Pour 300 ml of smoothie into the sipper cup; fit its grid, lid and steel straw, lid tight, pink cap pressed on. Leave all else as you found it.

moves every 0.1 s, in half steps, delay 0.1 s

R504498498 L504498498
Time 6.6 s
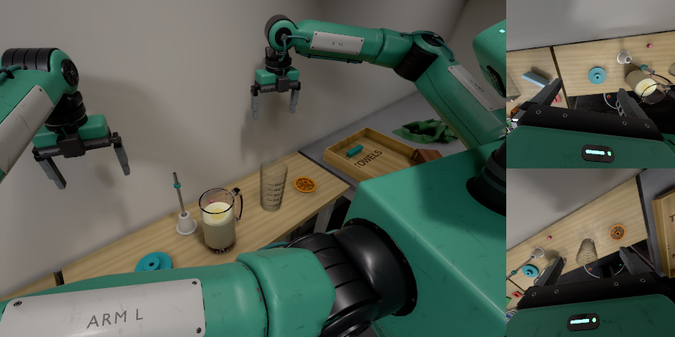C539 R519587419499600499593501536110e611545421 L421591348500600500593500536110e437550257

R504494498 L504492498
R504480498e496484500 L504480498e500480504
R504464498e496466500 L504464498e499464503
R504450498e496458500 L503450497e500452504
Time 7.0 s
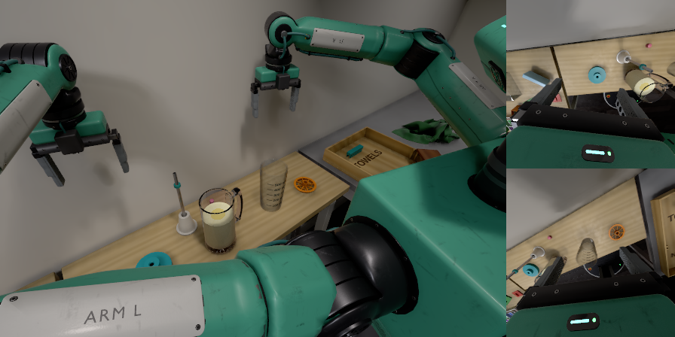C539 R519583419500600499593501536110e612541421 L421587348501600500593499536110e437545257

R504446498e495456498 L503444497e502448504
R502448499e495456498 L502448499e502450506
R502456499e495460498 L502456499e500456504
R502460499e496464500 L504460498e499460503
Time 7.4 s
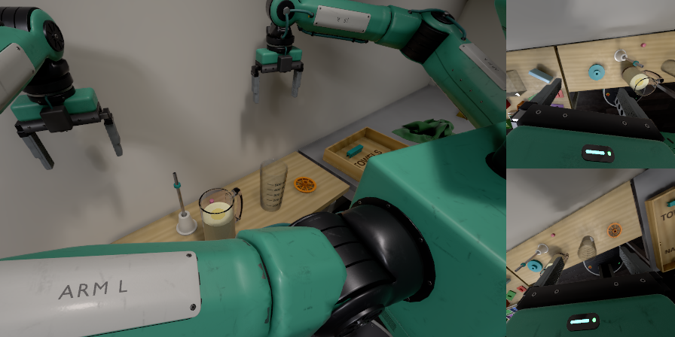C539 R519572419500600499593501536110e611531421 L421576348501600500593499536110e437535257

R503464497e496466502 L504464498e499462503
R503476497e497472503 L504474498e497468503
hold
hold
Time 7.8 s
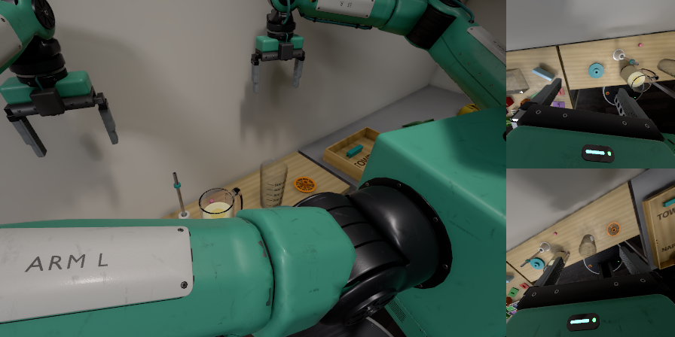C539 R519567418499600499593501536110e611525421 L421571348501600500593499536110e437529257

hold
hold
R504496498
B499500503
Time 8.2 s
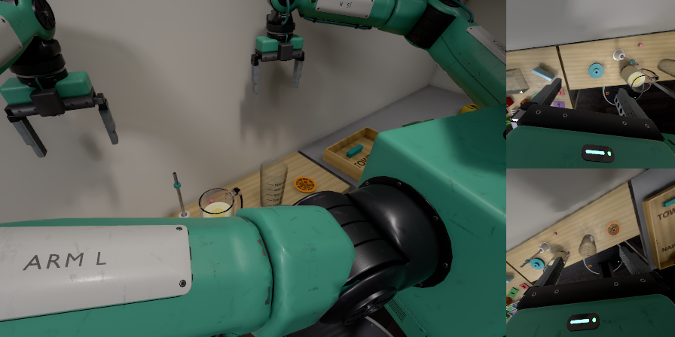C539 R519567419500600499593501536110e611525421 L421571348501600500593499536110e437530257

B497498513
B494495530
B491492546
B489491556
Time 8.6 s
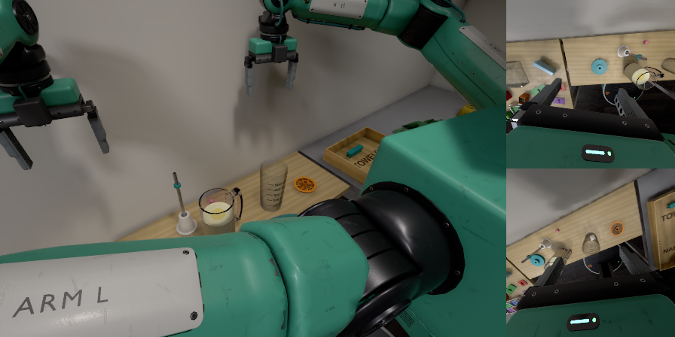C539 R511567411500600499590501544110e603525421 L420571332501600500590500544110e443530242

B488490562
B487489564
B488490560
B490492550
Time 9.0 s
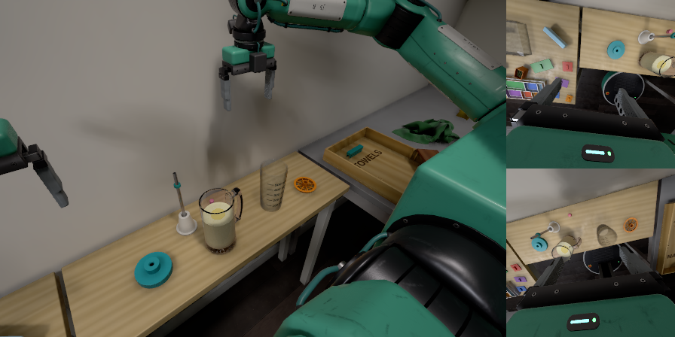C539 R498567390500600499580500560110e586525418 L422571296501600500580499560110e462530213

B493494537
B496497520
hold
hold
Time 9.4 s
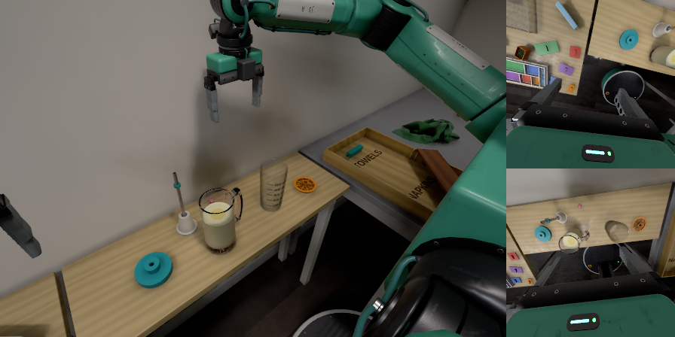C539 R493567382500600499575500566110e579525416 L425571283501600500576499565110e470529203

hold
hold
R508498498500500500460 L506498498
R514508505500500500460 L508506506504504500500
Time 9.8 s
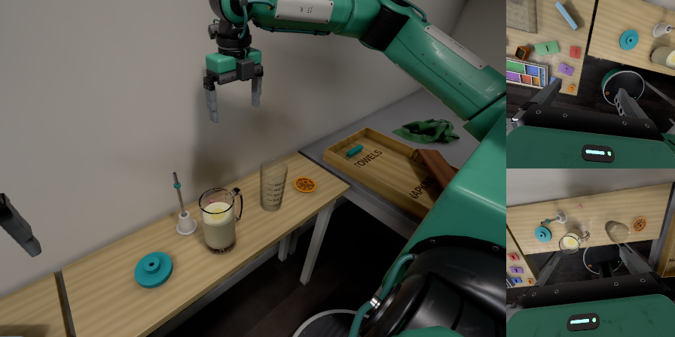C539 R493567383500600499576500565102e579525416 L425571283501600500576499565110e470530203

R525522517500500500460 L513514515508508500500
R541536526500500500475 L519526527512514501500
R556548535 L526536535518520501500
R564556539 L530542541522524501500
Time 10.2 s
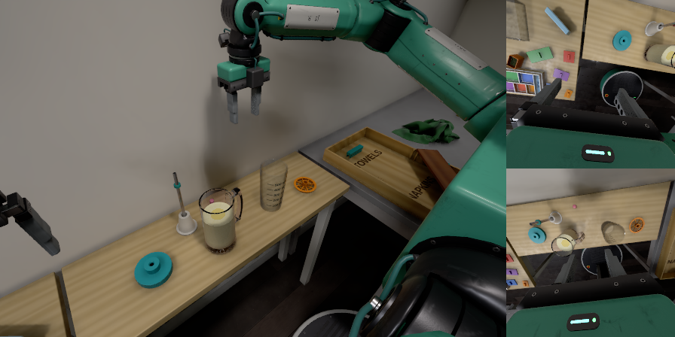C539 R501575388500600500576500565055e587529424 L428577288501600509582494557110e469537201

R570562542 L532548544524526501500
R570562542 L532550544524524501500
R572564544e566532541 L534550544524526501500
R570564542e566530535 L534548544524526503500
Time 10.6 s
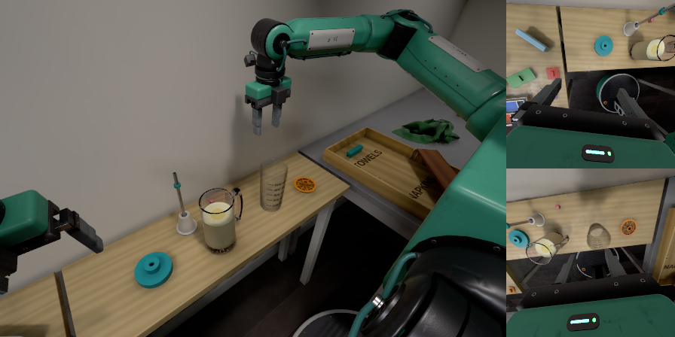C539 R516589398500600500576500565055e602537434 L435588299504596527591486538110e466556199

R566566541e564534531 L534548544524526501500
R564570537 L534548542524526501500
R564572537 L534548542524526501500
R560574535 L536548542524526501500
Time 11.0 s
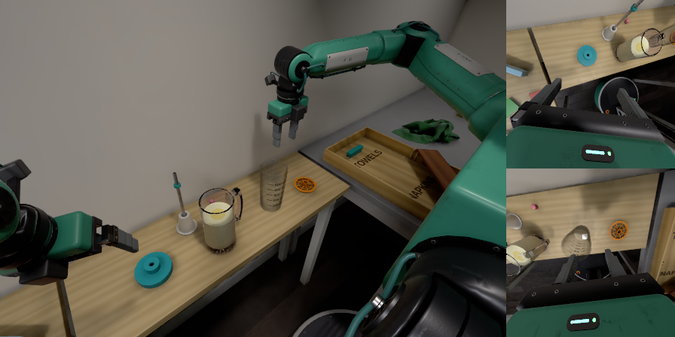C539 R530605406500600500576500565055e616545440 L441599309510590543597481516110e465578201

R560578535 L536546542524526501500
R556578531 L534546542524524501500
R554582529e551538511 L536548544524526501500
R549584527e544534508 L536546544524526501500
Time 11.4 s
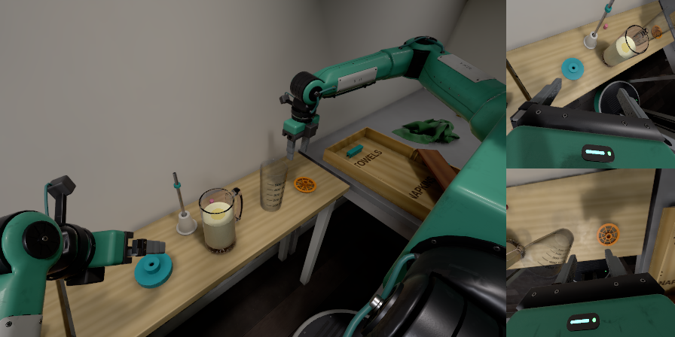C539 R540621413500600499576500565055e626552443 L448608317518582554598481496110e467590203

R547584526 L534544542524524503500
R545580524 L534546542524526503500
R541570520 L536546542524526501500
R529552515 L536546540524526501500
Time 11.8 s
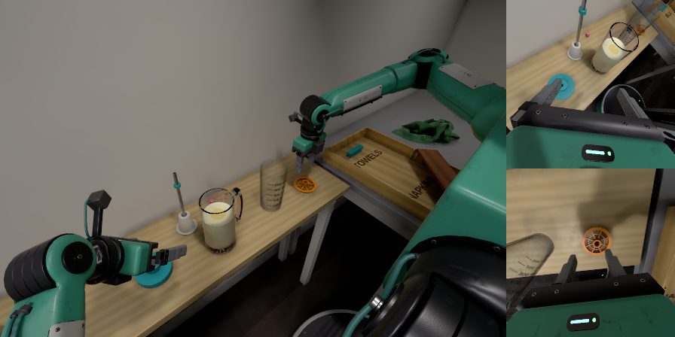C539 R551640419500600500576500565055e637562444 L456620328531570565595486471110e471608209

R518534509 L536546540524526501500
R510514503 L534544540522524501500
L536546540522526501500
L534542536522524501500
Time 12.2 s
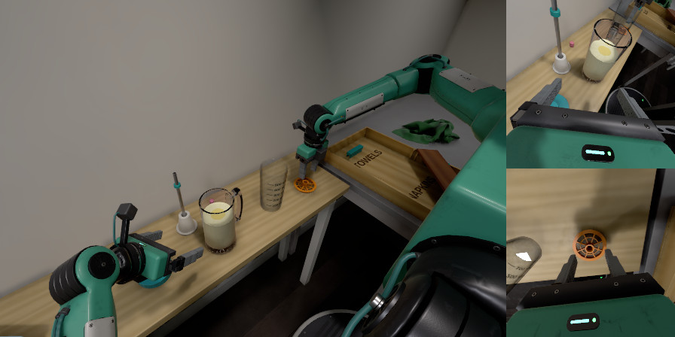C539 R553645420500600500576500565055e639565444 L464630337544558569587493451110e476622217

L530536531520520501500
L521526521514514501500
L515518515508510502500
L508506508504504500500
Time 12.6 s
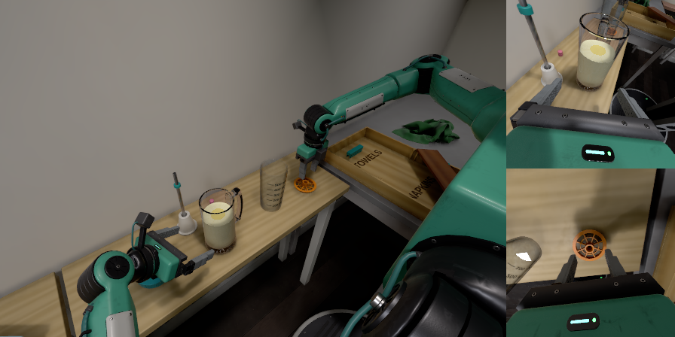C539 R553645420500600500576500565055e639564444 L468637343552551569580500440110e479630223

hold
L502498498500500500500
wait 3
L502496498
hold
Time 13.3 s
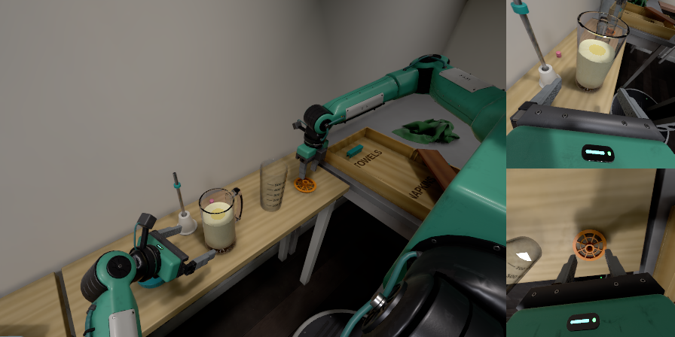C539 R553645420500600500576500565055e639564444 L469637343552550569580500440110e479630223

hold
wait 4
R502512500500498500483 L512498509
R500526498 L525498523
R500540498 L534498536
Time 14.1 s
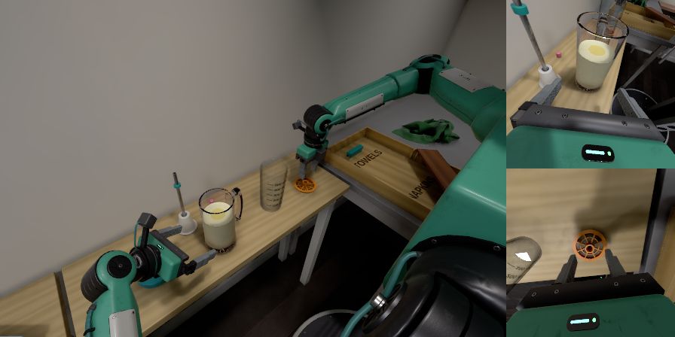C539 R553647420500600500575500566039e638566444 L470637344552550569580500440110e479631224

R500544498 L536498542
R500538500 L536500544
R502526500 L536500542
R502512498 L530500535
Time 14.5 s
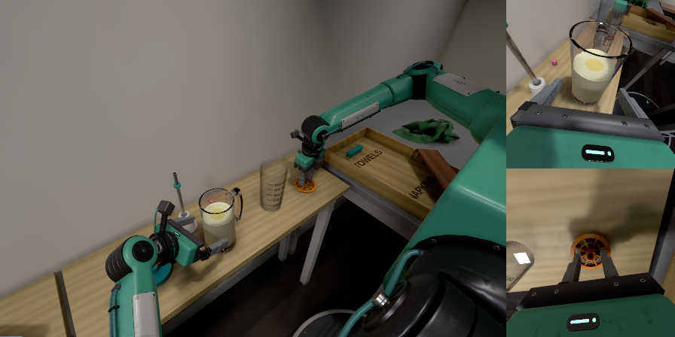C539 R553656420500600500575500566038e636570444 L478637354552550569580500440110e479634232

R502504498500500502480 L521500525
L511500513
R502500498 L504498504500500500467
R500500498500500500496
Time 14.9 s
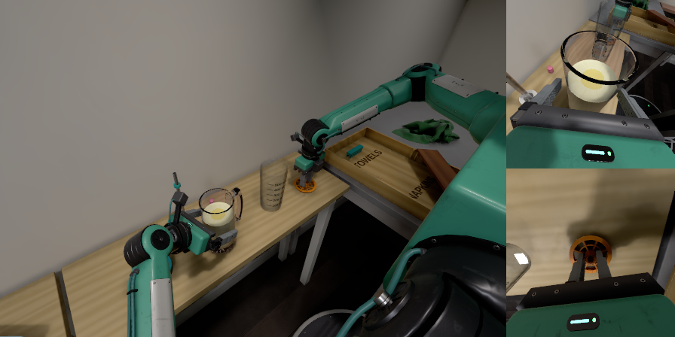C539 R553657420500600500575500566021e637571444 L481637358552550569580500440110e479636235

L504498500
hold
hold
hold
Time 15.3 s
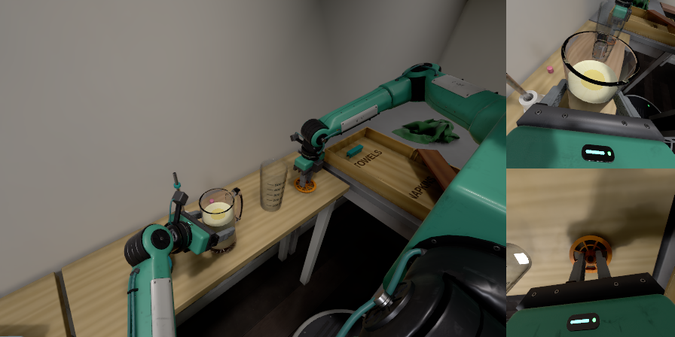C539 R553657420500600500575500566021e637571444 L481637359552550569580500440090e479636235

hold
R504482500 L504486500
R504462502e504474502 L504470498
R504438504 L507454490
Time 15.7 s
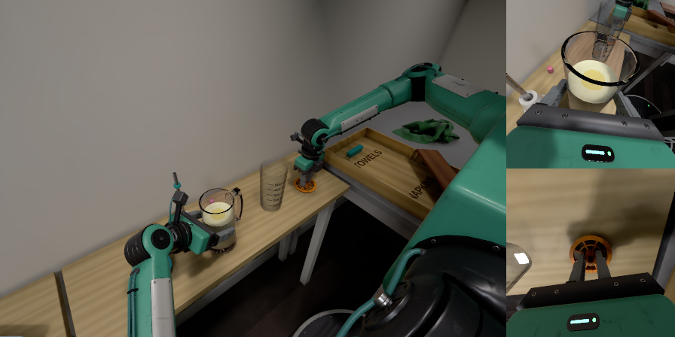C539 R553655420500600500575500566021e637568444 L482637359552551568580499440090e478635235

R508418508 L511446477502500498500
R513404509 L520444455500500494500
R513398511 L527446439498502492500
R513396513 L530454430497502490500
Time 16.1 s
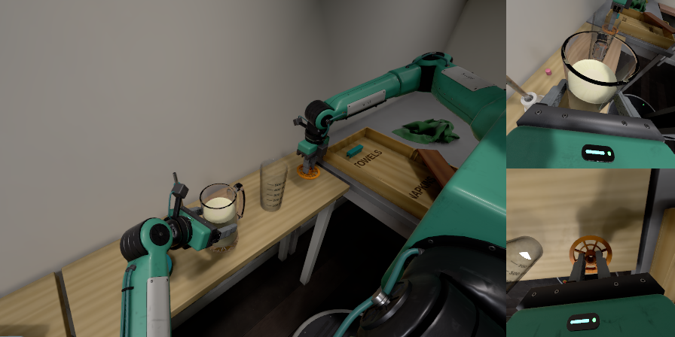C539 R554637422499600500575501566021e643559444 L485627352553552567580496440090e476630228

R511398515e516452495 L532458428497502490500
R511406513 L534458426495502490500
R511414511502502500500 L534456424495500490500
R510438507 L534458424495500490500
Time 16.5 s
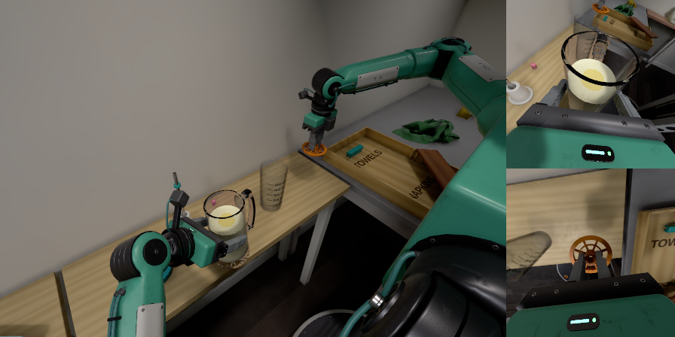C539 R556615425499600500575501566021e648550443 L491619336557551564578488439090e479623213

R506458506 L534456424495502490500
R504482504 L522452431495502490500
L509446437495502490500
R502498500 L500446462495502490500
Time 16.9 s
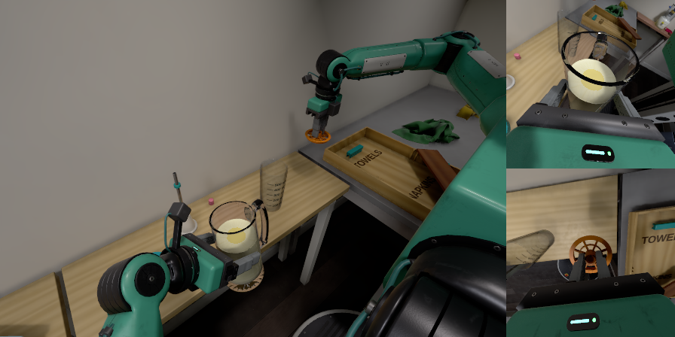C539 R557608426500600500576500565021e649548443 L497610320561551561577480439090e483616202

L502450492497500490500
L512460531497500490500
L525472561495500488500
R504500500 L532476576495500488500e438496577
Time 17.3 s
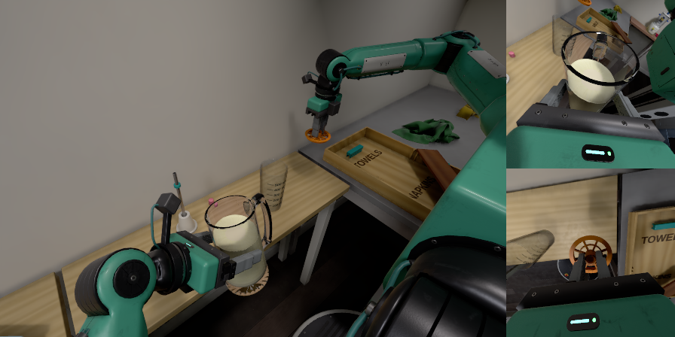C539 R557607426500600500576500565021e648548443 L498603322565550558575473440090e474610207

L532478576495502490500e451522595
L534478576495502490500e459532604
L536482574495500488500
L540490570495500488500
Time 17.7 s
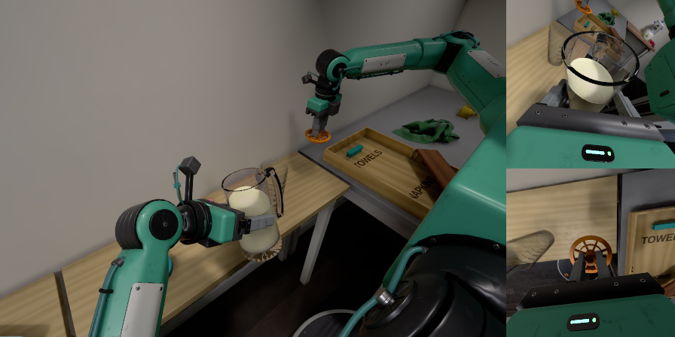C539 R557608426500600500576500565021e648548443 L506600339568549554572465441090e465615228

L543496566495500488500
L545502562495502488500
L549508558495502488500
L553516555495502488500
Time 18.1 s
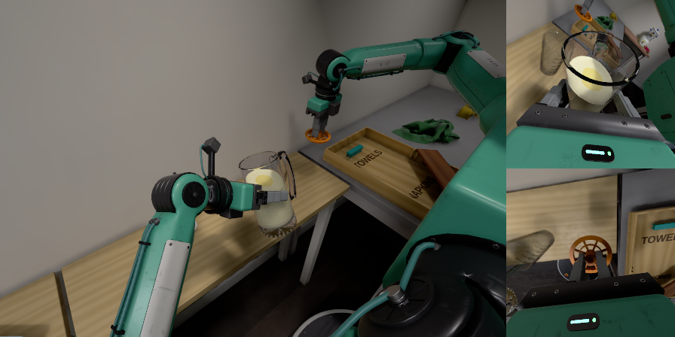C539 R557608426500600500576500565021e649548443 L515601353572547551569457442090e464622247

L555522551495500488500
L556528545495500488500
L560536541493502488500
L562538539493502488500
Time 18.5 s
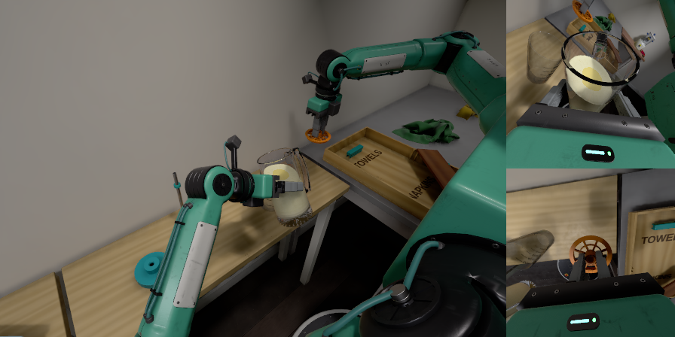C539 R557608426500600500576500565021e649548443 L527609364575545549566450444090e468629259

L562538539495502488500
L558534535495502488500
L552530531495502488500
L537520522497500490500
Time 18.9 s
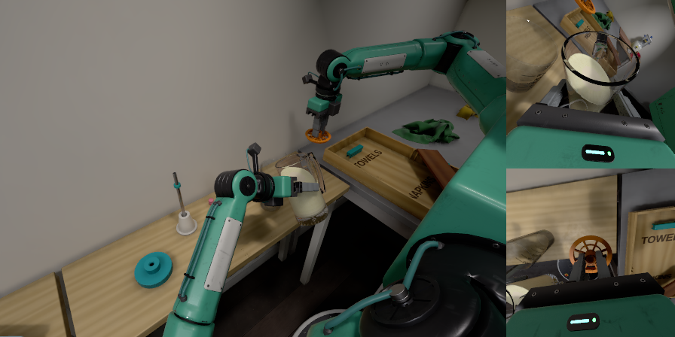C539 R557608426500600500576500565021e649548443 L539617372578543546563444446090e473635266

L525510515500500492500
L514500505
L506494500
hold
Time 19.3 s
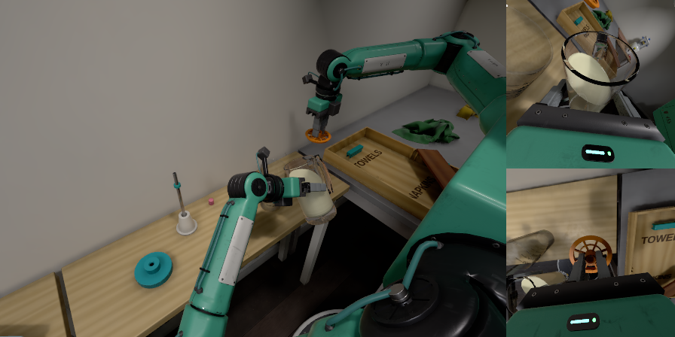C539 R557608426500600500576500565021e649548443 L545622376579542544561441446090e477638270

hold
hold
L500492496502500494500
R500496496
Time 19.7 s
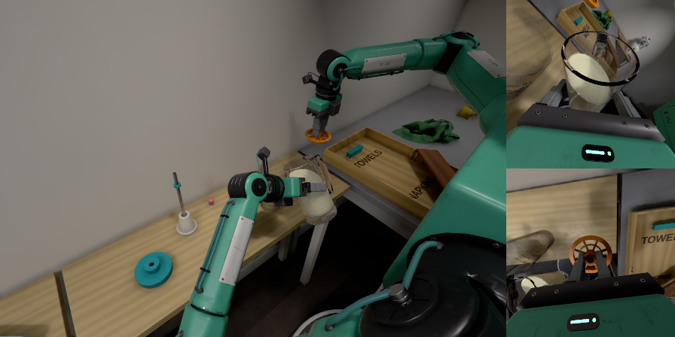C539 R557608426500600500576500565021e649548443 L545622376579541544561441446090e477638270

hold
hold
hold
hold
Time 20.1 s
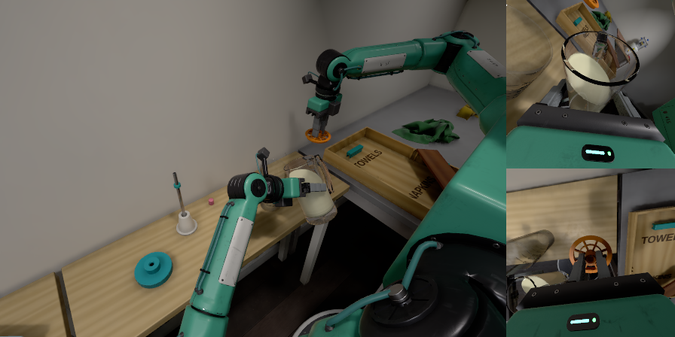C539 R557608426500600500576500565021e648548443 L545622376580540545560441446090e478638270

hold
hold
hold
hold
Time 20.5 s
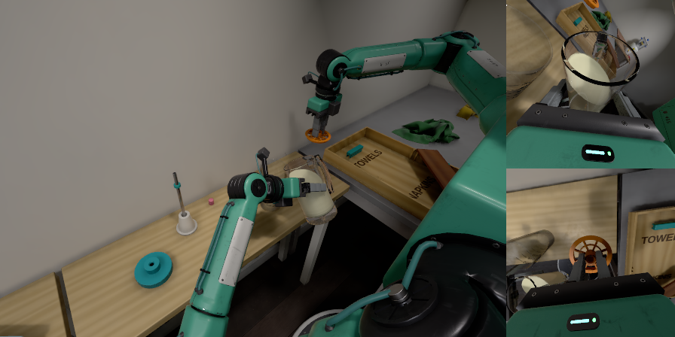C539 R557608426500600500576500565021e648548443 L545622376580541545560441446090e478638270

L498484506493500486500
L493472514485500477500
L487458519481500473500
L483452517478500471500
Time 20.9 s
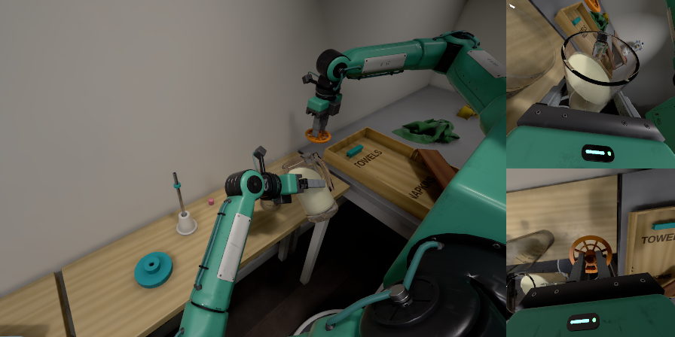C539 R557608426500600500576500565021e648548443 L544620377583537542555433450090e478638272

L485456513476500469500
L488466509478498471500
L494478502485498477500
L498484500489500485500
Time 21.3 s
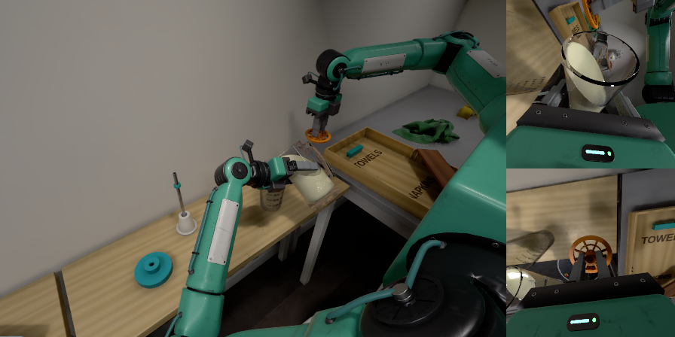C539 R557608426500600500576500565021e648548443 L540612381590526536538414465090e478637278

L498488498493500488500
L498488498495500488500
L500490498495500488500
L500490498495500490500
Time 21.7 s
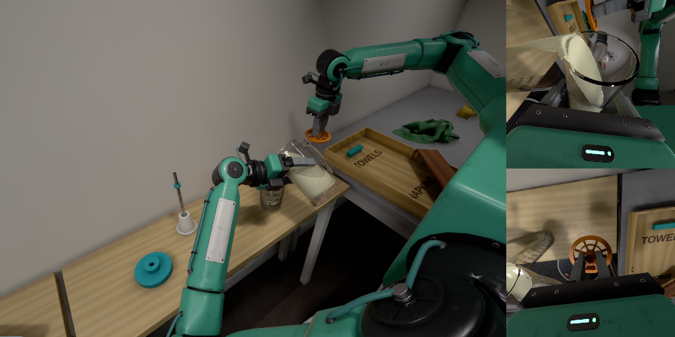C539 R557608426500600500576500565021e648548443 L540611382591522534532410471090e478638279

L500490498496500492500
L500488498496500492500
L502490498495500490500
L500490498495500490500
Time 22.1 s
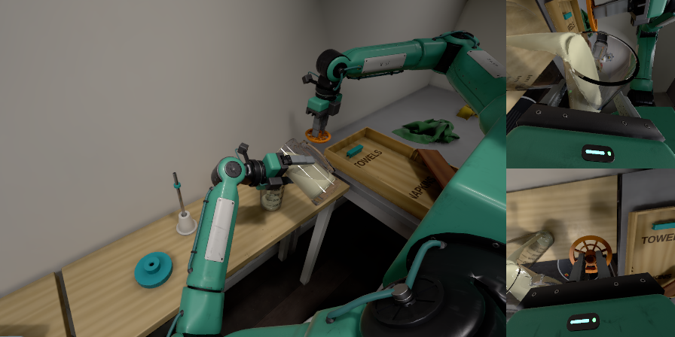C539 R557608426500600500576500565021e648548443 L540610382592520533529408474090e479638279

L500490498498500492500
L500490496498500492500
L502490496495500490500
L500490498
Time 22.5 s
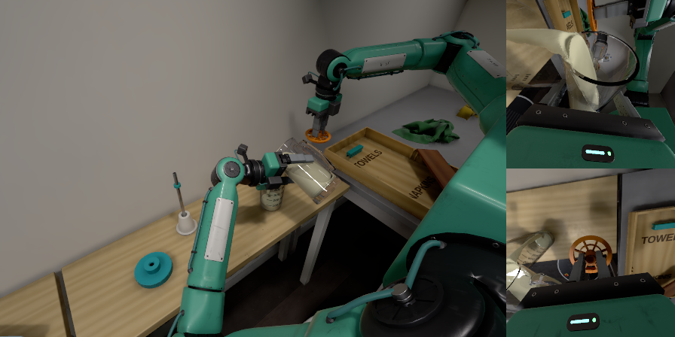C539 R557608426500600500576500565021e648548443 L540610382593517533526406477090e479638279

L500490498498500492500
L500490498498500492500
L500490498498500492500
L500490498496500492500
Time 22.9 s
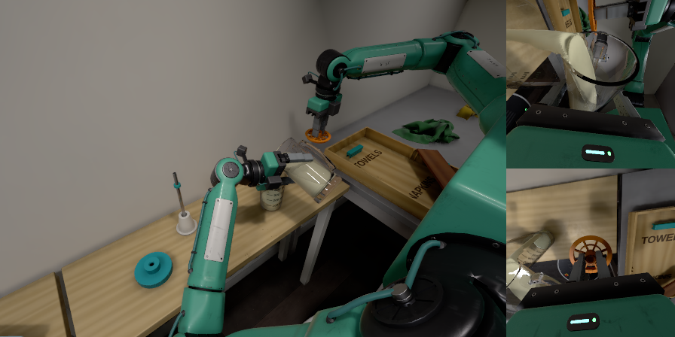C539 R557608426500600500576500565021e648548443 L539609382593515532523405479090e479638279

L500490498496500492500
L500492496498500492500
L500492496498500492500
L500492498
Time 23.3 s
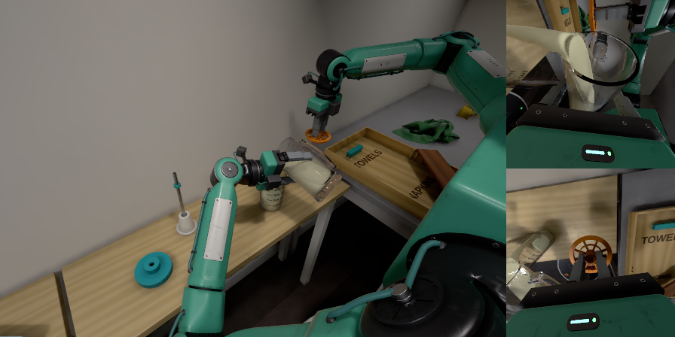C539 R557608426500600500576500565021e648548443 L539609382594513532520404482090e480639279

L500490498500500494500
L502492498498500494500
L502492498498500494500
hold
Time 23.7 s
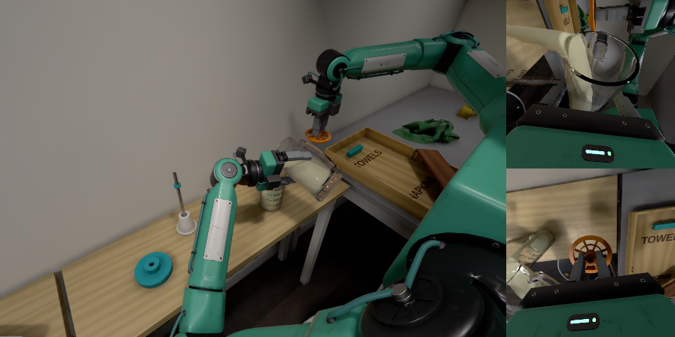C539 R557608426500600500576500565021e648548443 L539609382594512532518403484090e480639280

L500492496500500494500
L500492496
L500492498498500494500
hold
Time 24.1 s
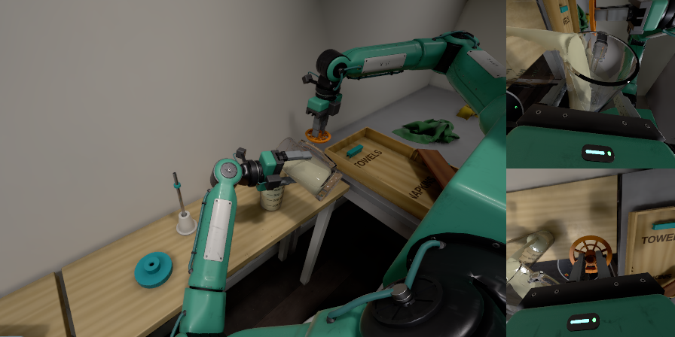C539 R557608426500600500576500565021e648548443 L539608382594511532517403485090e480639280

hold
hold
L500492496
hold
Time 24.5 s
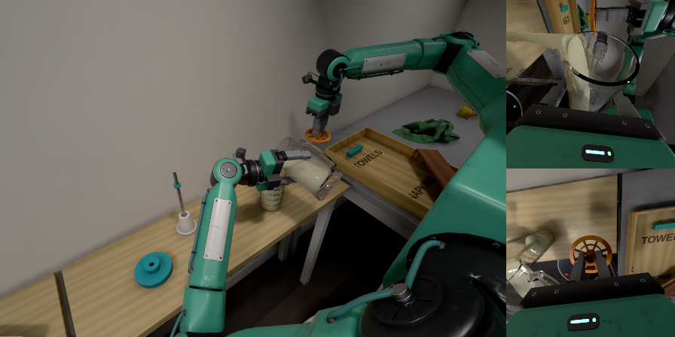C539 R557608426500600500576500565021e648548443 L539608383594511531516402485090e480639280

L502496496504500500500
L504500496510500507500
L504504494517500513500
L504506494521500519500
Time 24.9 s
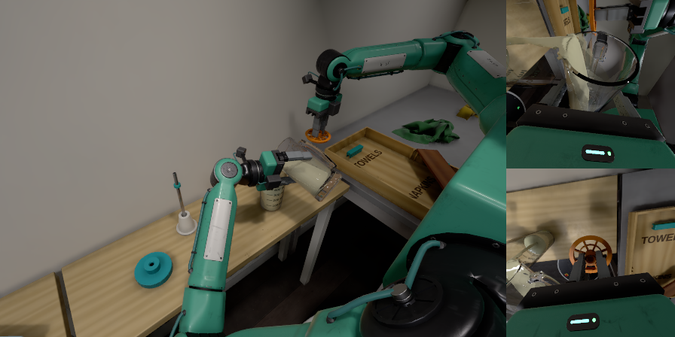C539 R557608426500600500576500565021e648548443 L539609382593515532522404480090e479638279

L506508492523500521500
L506506492523500521500
L507510490523500521500
L507508490521500519500
